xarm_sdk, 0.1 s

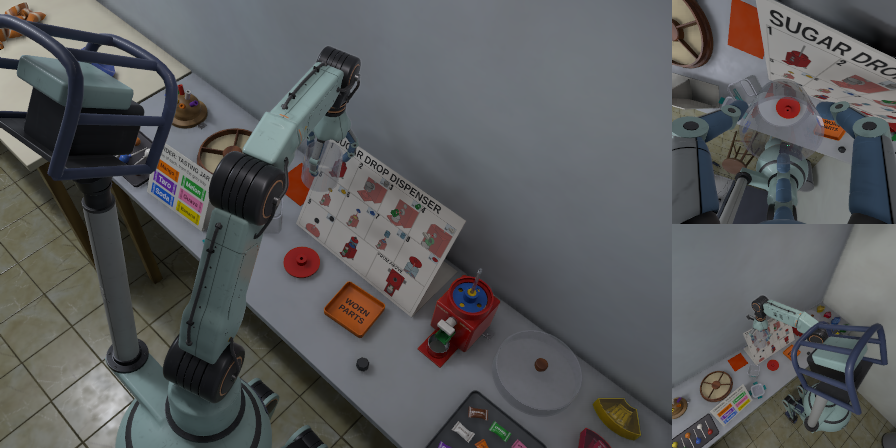R 463 171 291, -9 7 -99, -16 -98 -6, 85, tips 0 -53 147, 42 24 147, -44 24 147. Base. Camera -220 -511 1324, 44 41 -80, 69 -72 1
arm.set_servo_cartesian([463.2, 170.7, 290.5, -176.8, 5.5, -9.1])
arm.set_gripper_position(508)
arm.move_thumb(0.0, -52.7, 146.5)
arm.move_index(42.3, 24.2, 146.7)
arm.move_middle(-43.6, 24.5, 146.8)
base.move(0.0, 0.0, 0.0)

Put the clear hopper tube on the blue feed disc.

arm.set_servo_cartesian([466.5, 109.9, 307.2, -178.1, 5.4, -14.3])
arm.set_gripper_position(419)
arm.move_thumb(0.0, -43.5, 146.1)
arm.move_index(27.7, 16.1, 144.6)
arm.move_middle(-29.0, 17.2, 144.8)
base.move(0.1, 0.0, 0.0)
